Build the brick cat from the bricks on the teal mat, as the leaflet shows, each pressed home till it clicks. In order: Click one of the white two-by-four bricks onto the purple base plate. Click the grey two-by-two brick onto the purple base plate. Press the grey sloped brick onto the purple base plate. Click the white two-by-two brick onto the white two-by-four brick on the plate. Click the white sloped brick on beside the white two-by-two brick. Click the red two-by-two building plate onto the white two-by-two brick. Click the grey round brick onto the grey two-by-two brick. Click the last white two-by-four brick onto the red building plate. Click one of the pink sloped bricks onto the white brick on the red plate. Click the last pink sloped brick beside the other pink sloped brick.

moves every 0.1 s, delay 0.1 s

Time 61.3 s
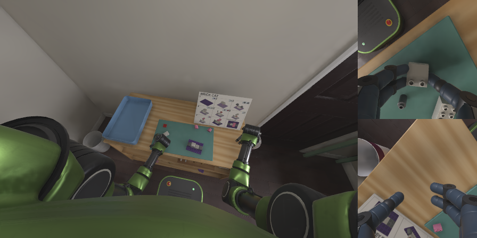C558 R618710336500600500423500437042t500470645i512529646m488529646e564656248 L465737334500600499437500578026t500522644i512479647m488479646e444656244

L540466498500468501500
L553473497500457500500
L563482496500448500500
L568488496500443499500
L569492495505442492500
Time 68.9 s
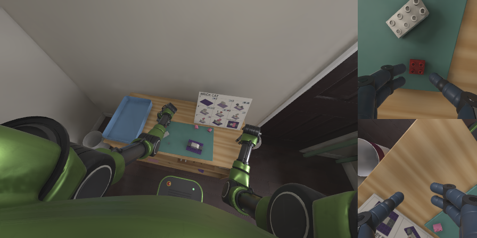C559 R617710336500600500423500437042t500470645i512529646m488529646e564656248 L468733381500600499401500516036t500527646i512474647m488474647e463644302

hold
hold
hold
L500504501501499500500
L501508501
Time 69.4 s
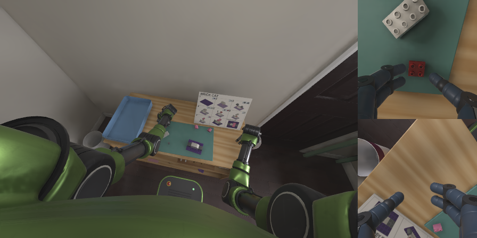C558 R617710336500600500423500437042t500470645i512529646m488529646e564656248 L468734381500600500401500517036t500527646i512474647m488474647e463644302

L501511501
L501512500
L500509499
L500506499t500495500i500504500m500504500
Lt500494500i500505500m500505500
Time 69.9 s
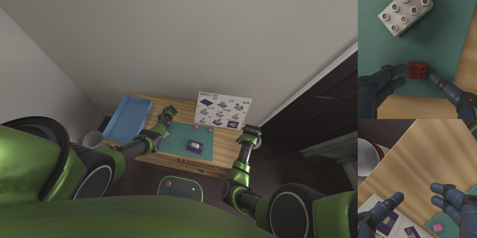C558 R617710336500600500423500437042t500470645i512529646m488529646e564656248 L469738382500600500401500516036t500527646i512474647m488474647e464642305

Lt500494500i500505500
Lt500494500i500505500m500505500
Lt500494500i500505500m500505500
Lt500494500i500505500m500505500
Lt500494500i500505500m500505500
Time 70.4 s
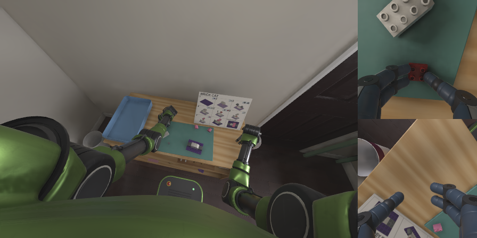C558 R617710336500600500423500437042t500470645i512529646m488529646e564656248 L469739382500600500401500516019t500518646i512482647m488481647e464641306

Lt500494500i500505500m500505500
Lt500494500i500502500m500505500
Lt500498499m500501500
Lt500495498i500503499m500502499
Lt500495497i500505498m500503498
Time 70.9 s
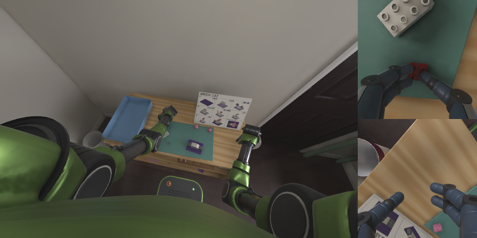C558 R617710336500600500423500437042t500470645i512529646m488529646e564656248 L469738382500600501401500516010t500512646i512485647m488486647e464641306

hold
L500498499t500494497m500504498
L499495499t500493497i500504498
L499486499i500505498m500505498
L500475498t500492497m500506498
